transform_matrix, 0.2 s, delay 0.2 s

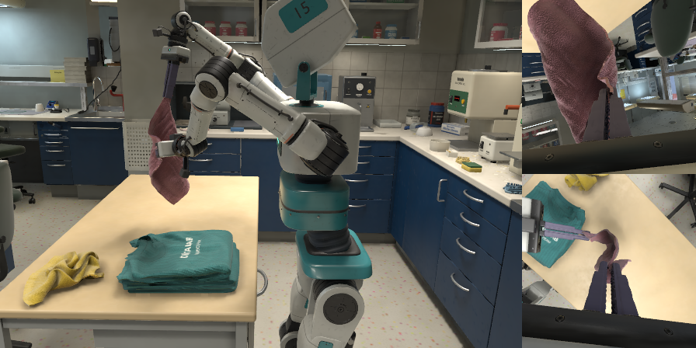R 528 -300 1308, 20 14 -97, 57 -82 0, 8. L 541 -201 1121, 56 -78 -27, 81 58 3, 3. Base. Camera 222 1250 1442, -2 -96 -26, -100 2 2
right matrix: 0.794 0.575 0.197 0.528 0.559 -0.818 0.136 -0.300 0.240 0.003 -0.971 1.308; gripper: 0.008
left matrix: -0.137 0.814 0.565 0.541 0.238 0.580 -0.779 -0.201 -0.961 0.028 -0.274 1.121; gripper: 0.003
base: 0.000 0.000 0.000

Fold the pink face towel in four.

right matrix: 0.729 0.659 0.185 0.524 0.638 -0.752 0.163 -0.297 0.246 -0.001 -0.969 1.305; gripper: 0.007
left matrix: -0.197 0.859 0.472 0.534 0.379 0.511 -0.772 -0.165 -0.904 0.027 -0.426 1.153; gripper: 0.000
